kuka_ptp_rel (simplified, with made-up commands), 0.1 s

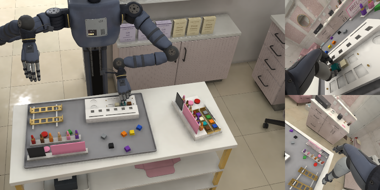R joints 91 66 -53 110 -102 98 -141, 502 -325 409, 0 0 -100, 100 0 0, 96, tips 15 -12 123, 21 106 124, 4 106 125, -13 107 122, -28 104 102. L joints 58 37 -100 128 2 -92 92, 436 100 48, 23 10 -97, -97 6 -23, 10, tips 15 -28 124, 16 -62 126, 7 -45 63, -10 -42 56, -22 -42 51. Torso joints 758. Base. Camera 1764 -155 1468, -68 19 -71, 22 97 5

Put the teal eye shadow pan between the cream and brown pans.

L: PTP_REL {A1 -0.09, A2 -0.15, A3 -0.02, A4 -0.15, A5 -0.07, A6 -0.01, A7 0.03}
L: GRIP(0.0)
